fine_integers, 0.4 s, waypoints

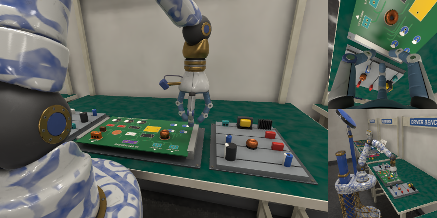R 451 -38 92, -1 3 -100, 93 37 0, 35, tips 0 -26 147, 22 13 146, -22 13 146. Base. Camera 10 -267 299, 75 58 -33, 60 -80 -4
45064,-3774,9178,-17558,-25788,-254,3521,0,-2575,14668,2185,1279,14608,-2239,1271,14645,0,0,0

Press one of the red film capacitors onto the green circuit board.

51239,-17824,9105,-17632,-25899,-154,3576,0,-2571,14672,2144,1245,14576,-2253,1268,14640,-13,-6,0
